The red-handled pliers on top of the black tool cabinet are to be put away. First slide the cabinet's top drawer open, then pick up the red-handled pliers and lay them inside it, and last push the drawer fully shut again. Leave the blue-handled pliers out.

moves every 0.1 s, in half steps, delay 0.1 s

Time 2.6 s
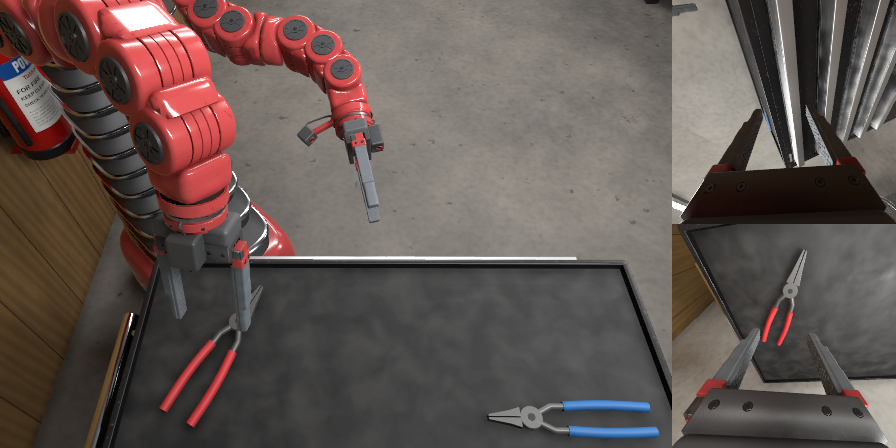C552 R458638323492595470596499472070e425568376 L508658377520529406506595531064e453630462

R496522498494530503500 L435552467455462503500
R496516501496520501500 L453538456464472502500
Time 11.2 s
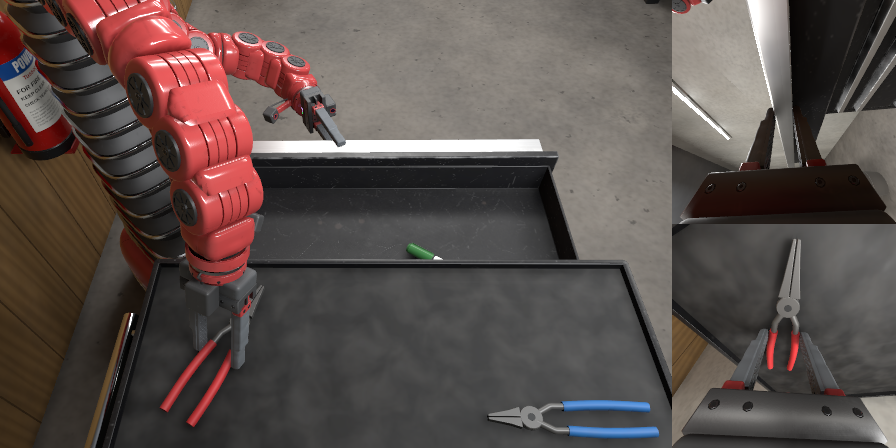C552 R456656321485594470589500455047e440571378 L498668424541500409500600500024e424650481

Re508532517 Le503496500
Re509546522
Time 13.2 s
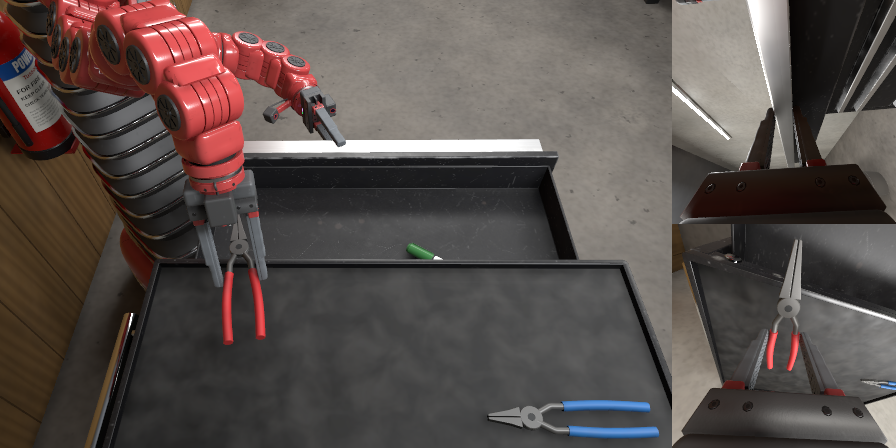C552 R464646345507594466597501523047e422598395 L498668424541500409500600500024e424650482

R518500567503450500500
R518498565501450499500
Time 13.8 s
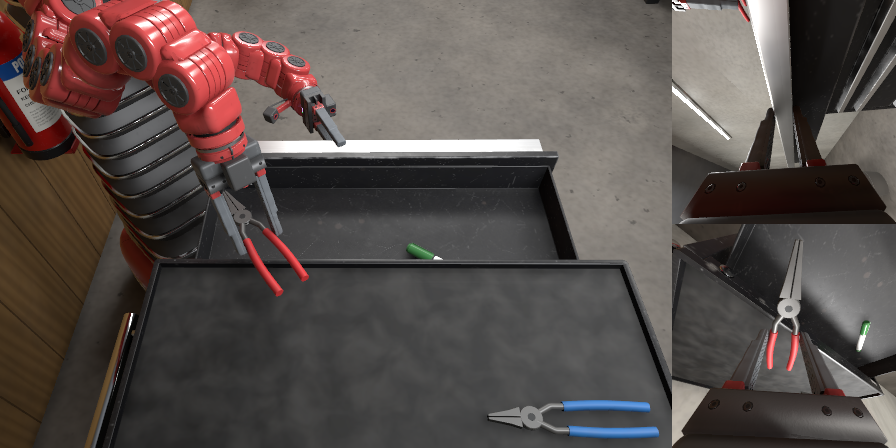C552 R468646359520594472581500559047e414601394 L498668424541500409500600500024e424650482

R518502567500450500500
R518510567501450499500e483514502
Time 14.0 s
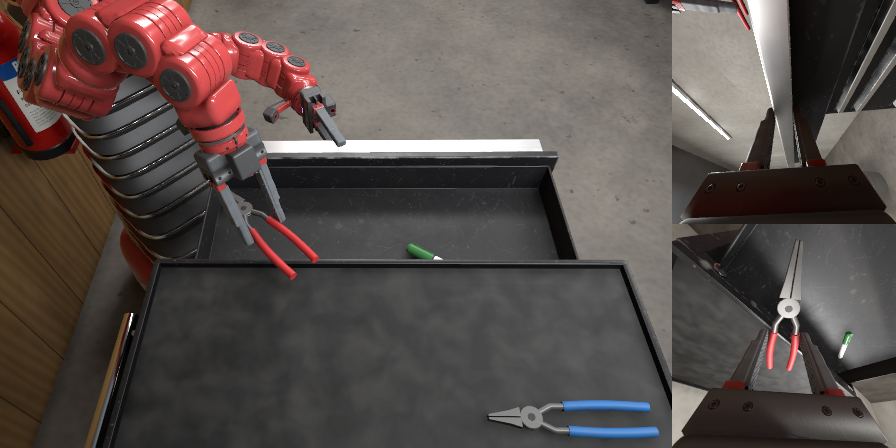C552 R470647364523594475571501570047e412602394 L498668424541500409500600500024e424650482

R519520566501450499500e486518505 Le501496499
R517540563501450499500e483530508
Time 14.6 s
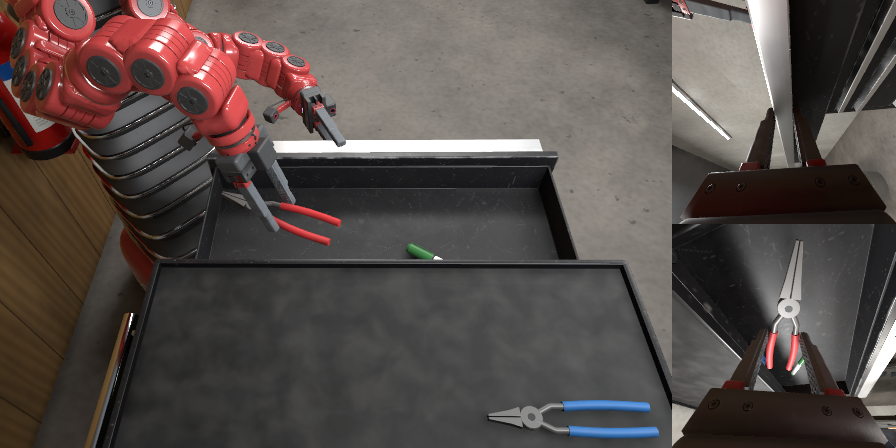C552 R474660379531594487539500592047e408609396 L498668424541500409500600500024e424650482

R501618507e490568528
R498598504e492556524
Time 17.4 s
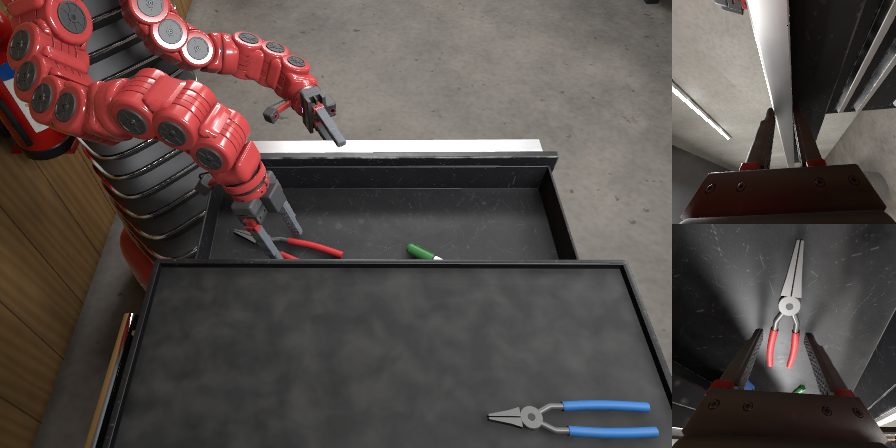C552 R474681380531594488536500593061e406623402 L498668424541500409500600500024e424650482

R501382499 L504494480
R503374489 L505496458
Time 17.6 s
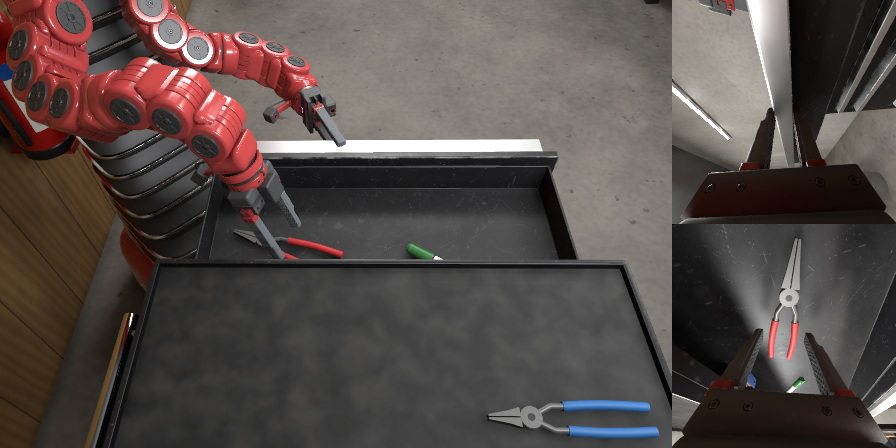C552 R474674380531594488536500593061e406619400 L498668424541500409500600500024e424650482

R505376466 L504496429
R509386444 L504496405
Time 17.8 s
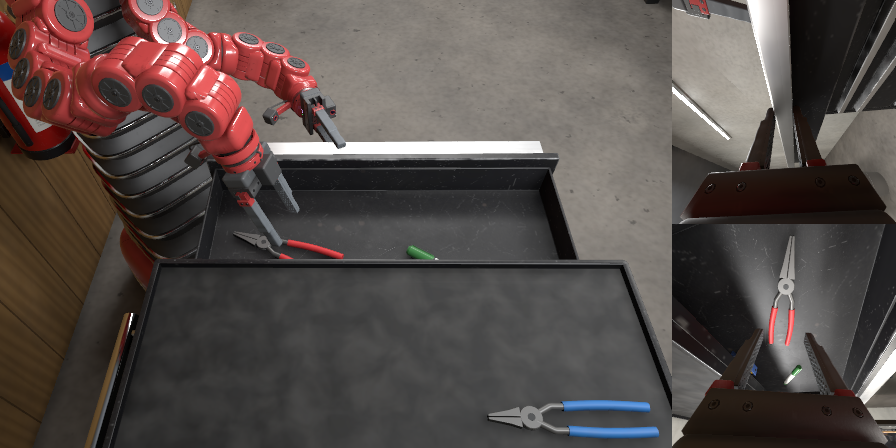C552 R474664380532594488536500593061e407614398 L498668422541500409500600500024e424650481

R514404417 L502496385
R518422400 L499496374
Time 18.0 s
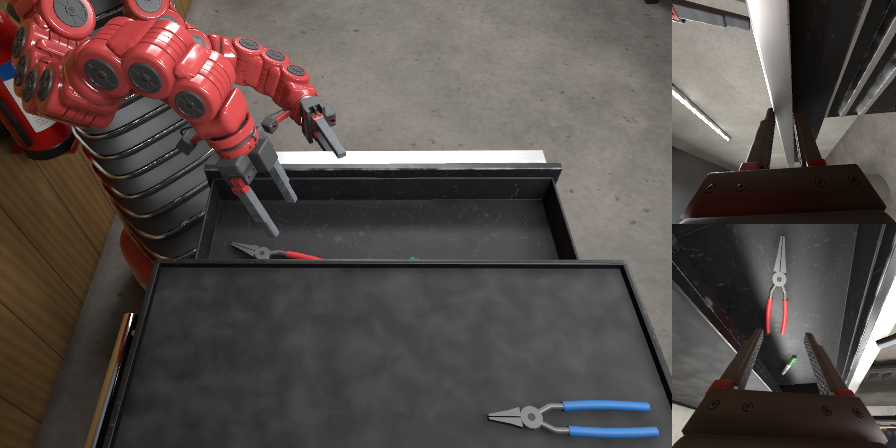C552 R475655376532594488536500593061e409608395 L498668415542500409500600500024e424648478

R517442393 L498496370
R518452400 L495496369
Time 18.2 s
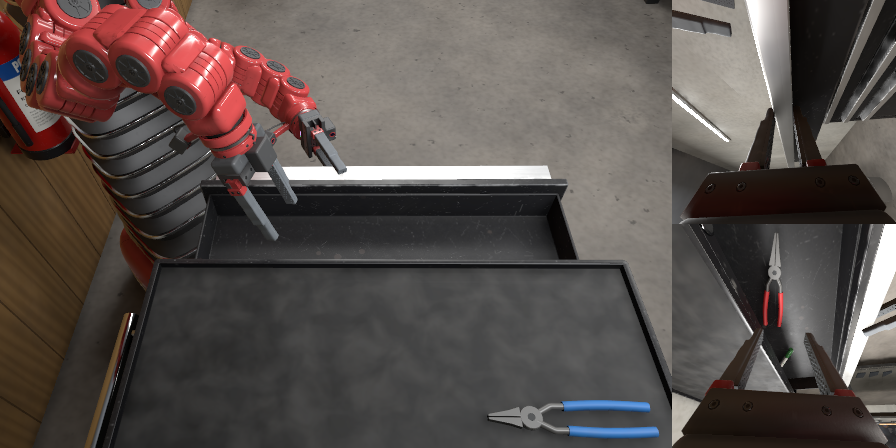C552 R476648368532594488536499593061e413603392 L498668404542500409500600500024e425647474

R514464417497500500500 L495496369
R510476442 L494496371
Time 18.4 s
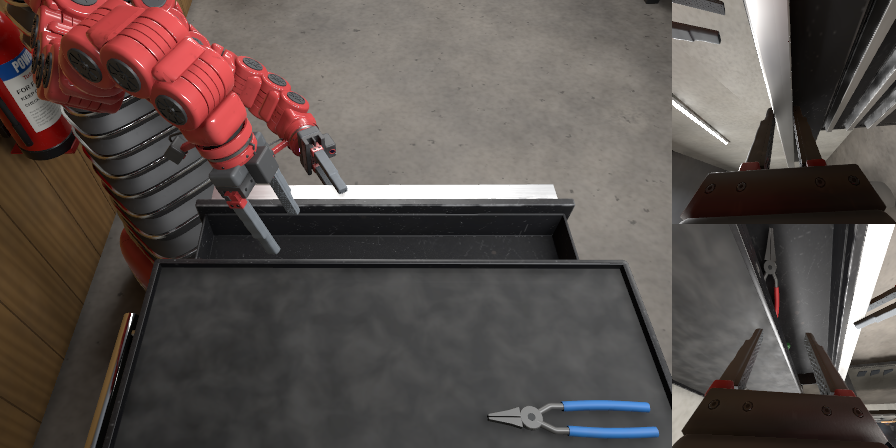C552 R477644359532594489536499593061e418598390 L498668393543500410500600500024e427646470

R506484468 L494496376
L492496389
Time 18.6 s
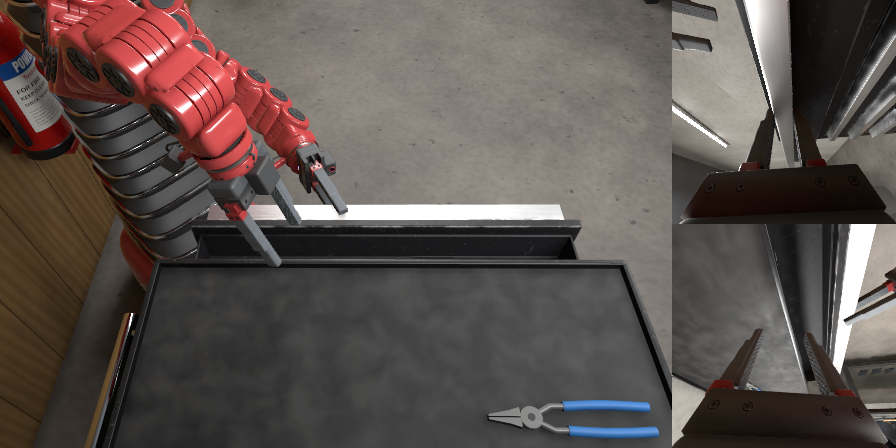C552 R478641353532594489535499594061e421595390 L498668381543500410500600500024e430645467

L492498408
R500496500 L492498429
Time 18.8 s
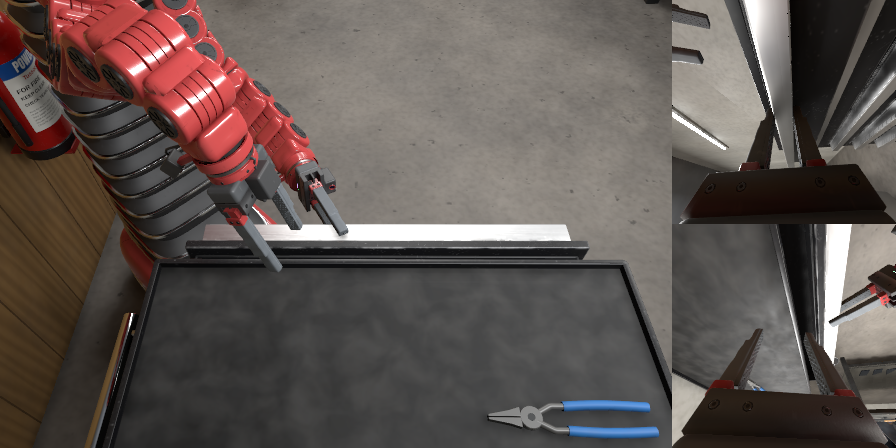C552 R479641351532594488536500593061e422594389 L498668371543500410500600500024e435645463

L491500451
L493500468
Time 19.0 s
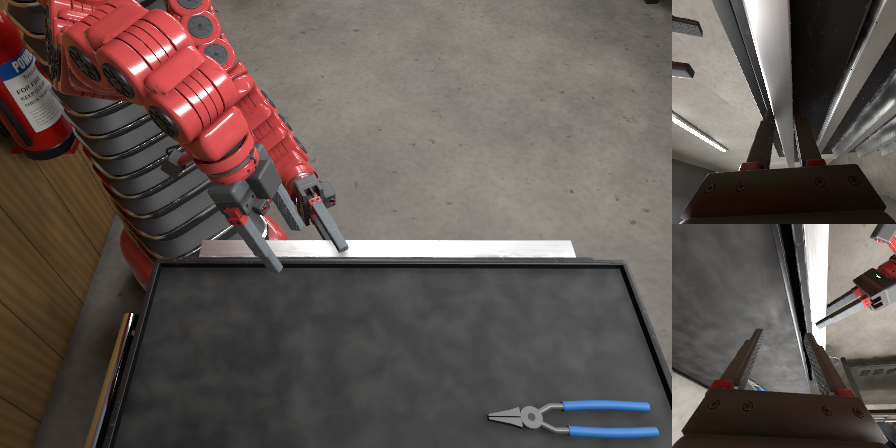C552 R479641351531594488536500593061e422594390 L498668364543500410500600500024e441644461

L493500477
L491502481
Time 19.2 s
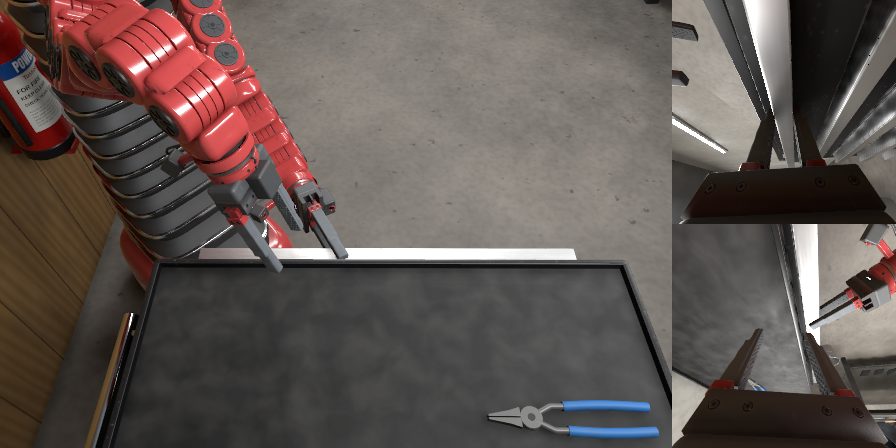C552 R479641351531594488536500593061e422594390 L498668361543500410500600500024e444644460

L491502484
L492498488e530508503
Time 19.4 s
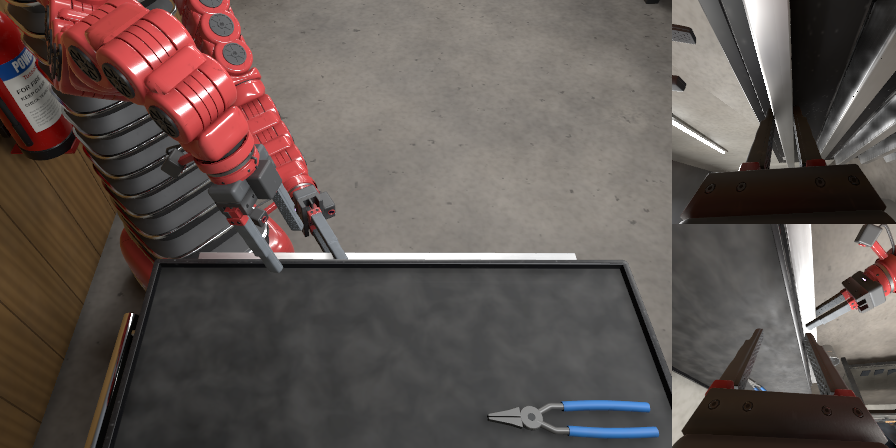C552 R479641351531594488536500593061e422594390 L497668359543500410500600500024e447644460

Le521506505
L492498497
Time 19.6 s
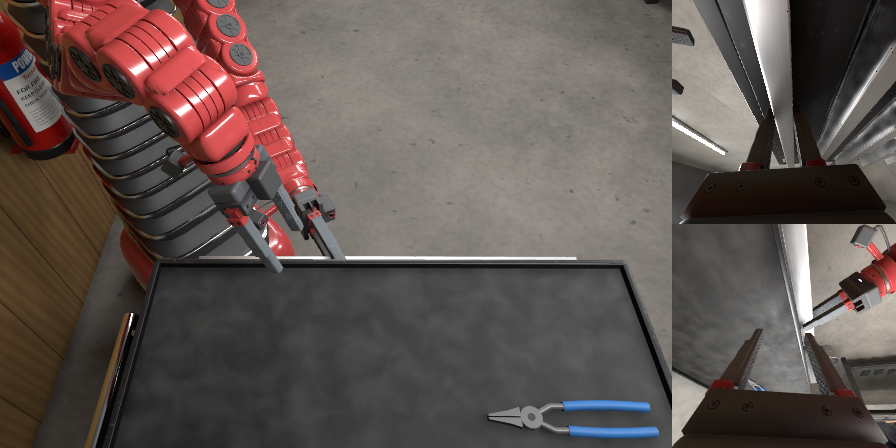C552 R479641351532594488536500593061e422594390 L497668358543500410500600500024e450645460

hold
hold
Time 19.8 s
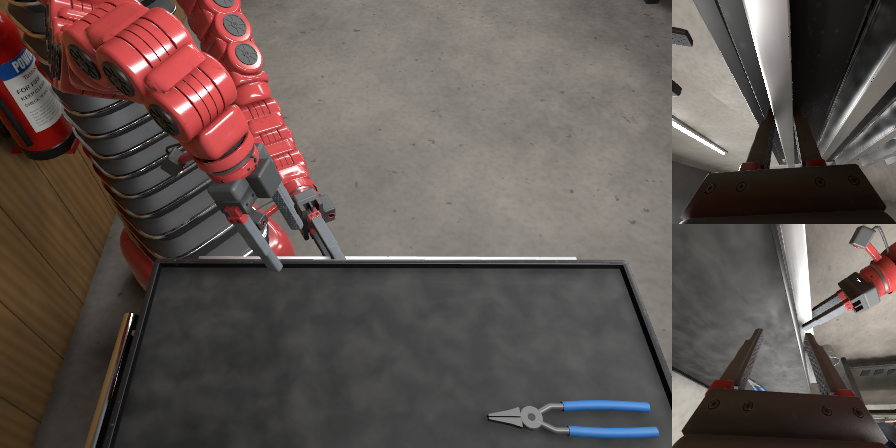C552 R479641351531594488536500593061e422594390 L497668358543500410500600500024e450645460

R497498500
hold
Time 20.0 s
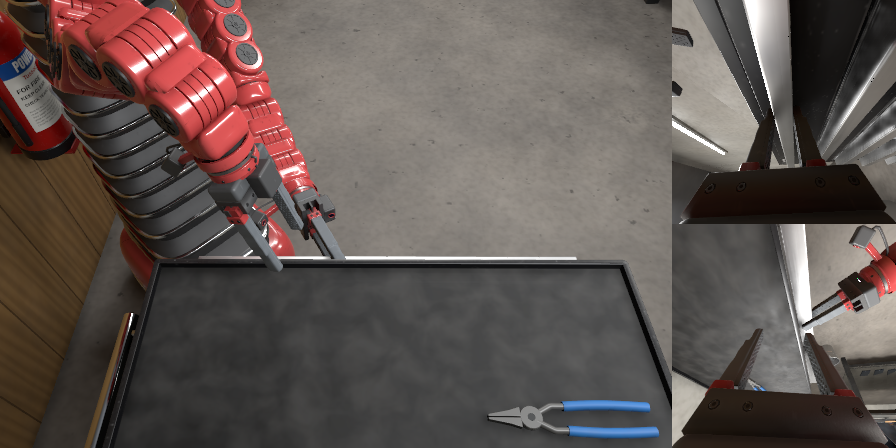C552 R479641351531594488536500593061e422594390 L497668358543500410500600500024e450645460

L493498498
hold
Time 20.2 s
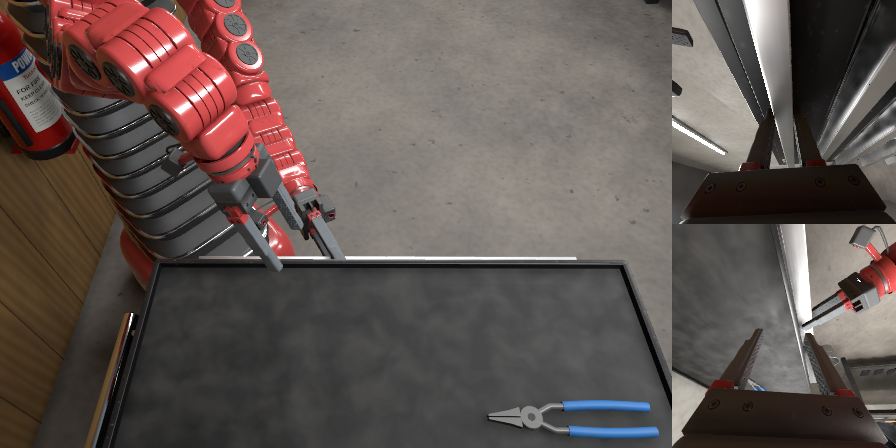C552 R479641351531594488536500593061e422594390 L497668358543500410500600500024e450645460

hold
hold
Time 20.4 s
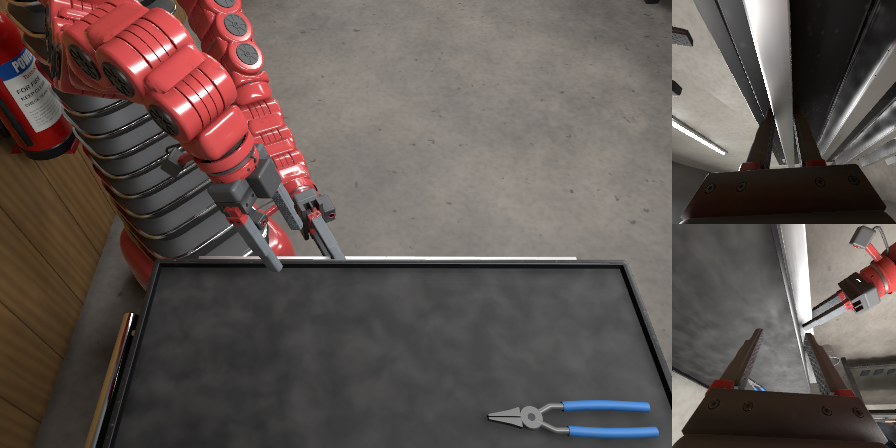C552 R479641351531594488536500593061e422594390 L497668358542500409500600500024e450645460

R497500500
hold
hold
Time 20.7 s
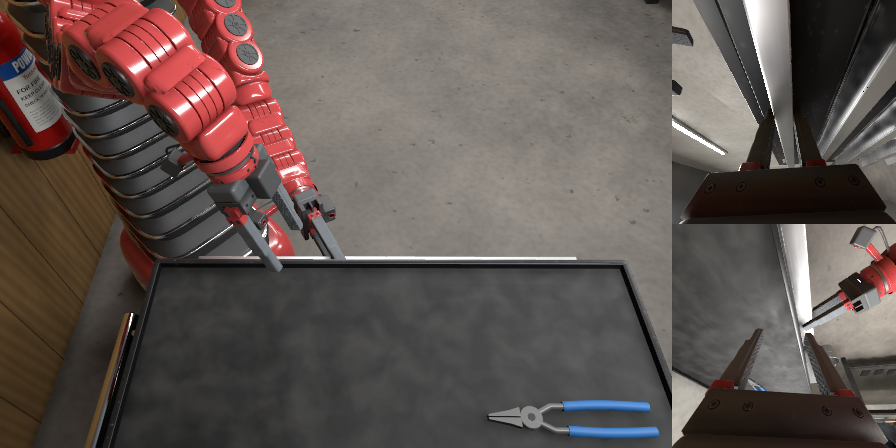C552 R479641351531594488536500593061e422594390 L497668358542500409500600500024e450645461

R497498500
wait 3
Le493496495
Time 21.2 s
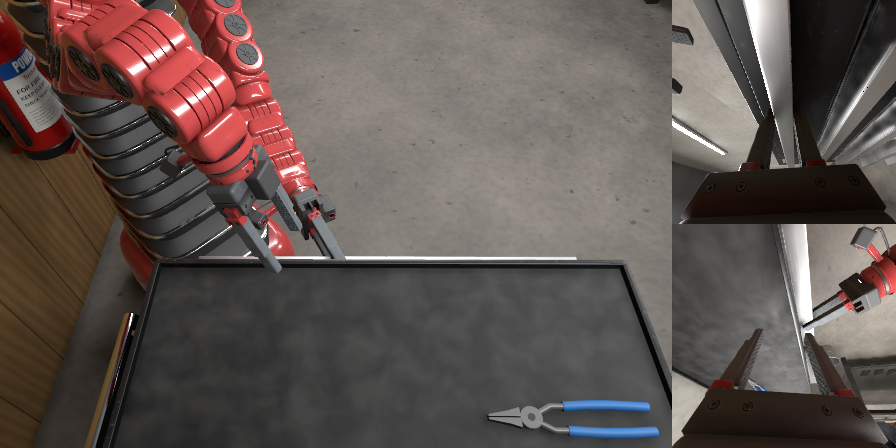C552 R478641351531594488536500593061e422594389 L497668358542500409500600500024e450645461

Le488494489
L493498498500502500528
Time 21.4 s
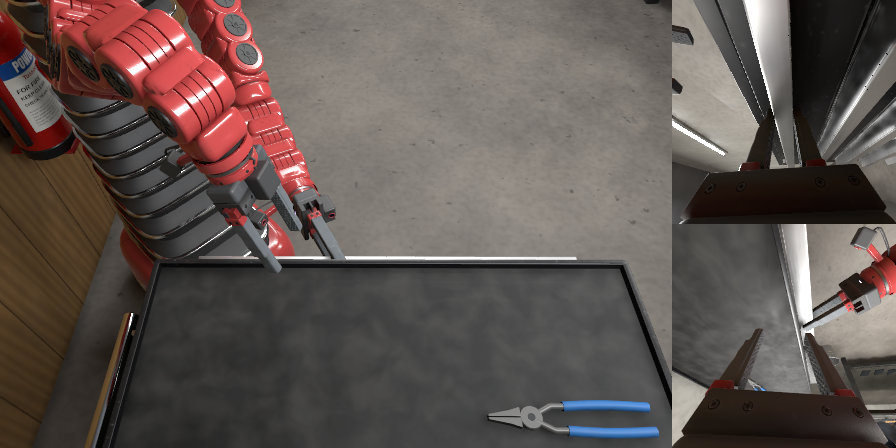C552 R478641351531594488536500593061e422594389 L497668358542500409500600500024e450645460

Le486494491
L497494500
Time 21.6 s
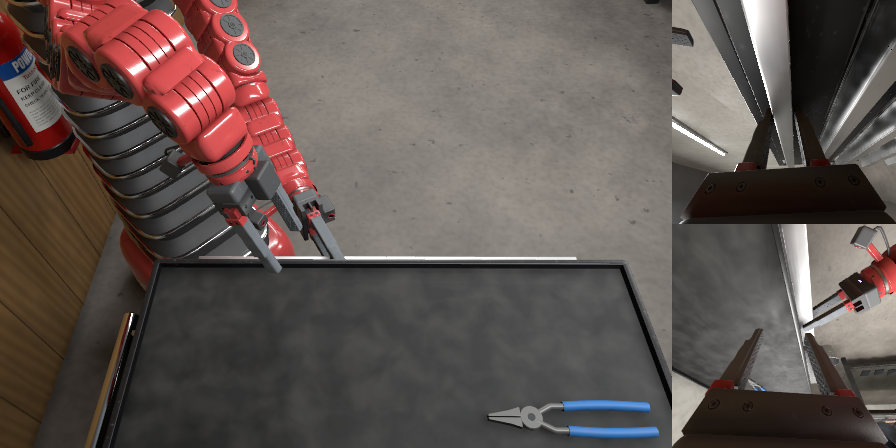C552 R478641351531594488536500593061e422594389 L497668357542500409500600500036e449644460

L500494506
hold
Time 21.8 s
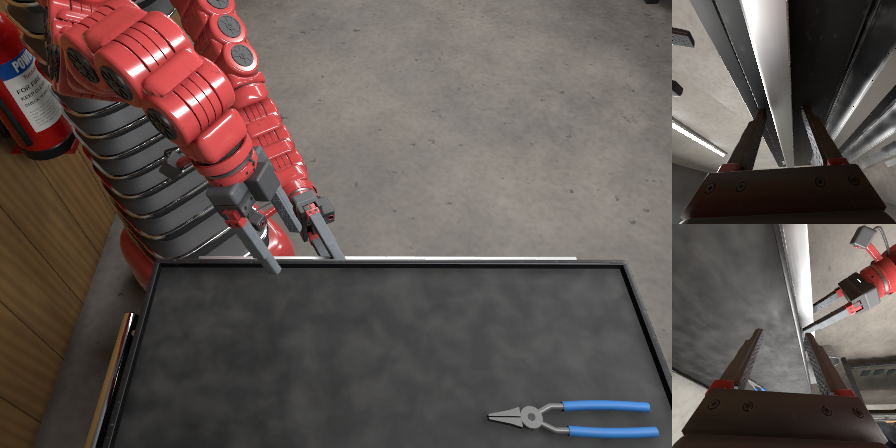C552 R478641351531594488536500593061e422594389 L497667357541500409500600500052e448644459

hold
L501500510
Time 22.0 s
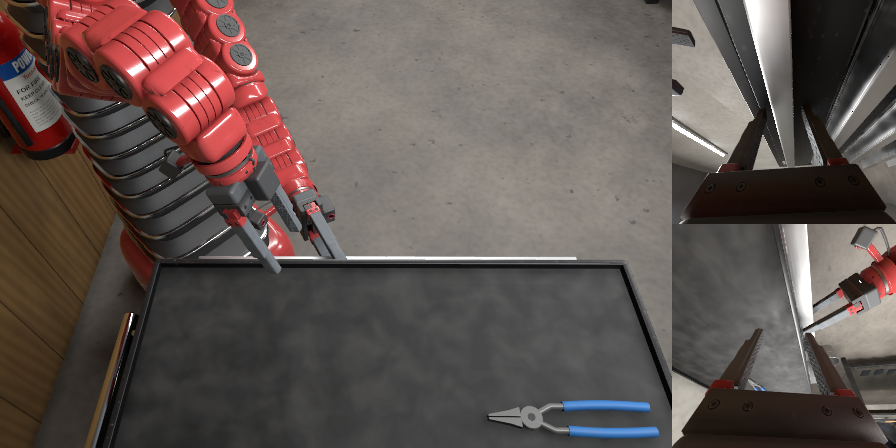C552 R478641351531594488536500593061e422594389 L497667357541500409500600500052e448644459

L498508518503500500500
L496502528
